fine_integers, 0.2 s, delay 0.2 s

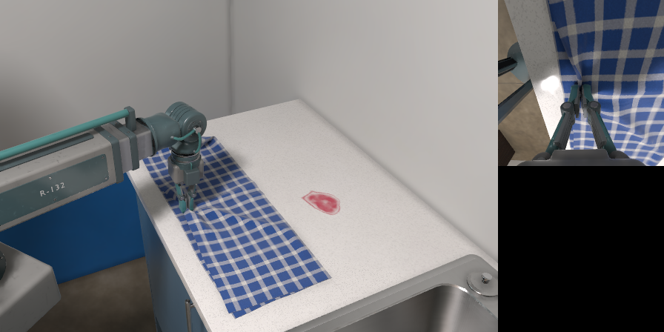R 514 -158 927, -4 4 -100, 81 -58 -6, 3. Base. Camera -268 -745 1726, 72 38 -58, 47 -88 1
51442,-15840,92694,-27438,-14189,338,322,0,0,0

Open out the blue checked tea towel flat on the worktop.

51968,-16218,94397,-27868,-14412,-37,634,-3,-7,0
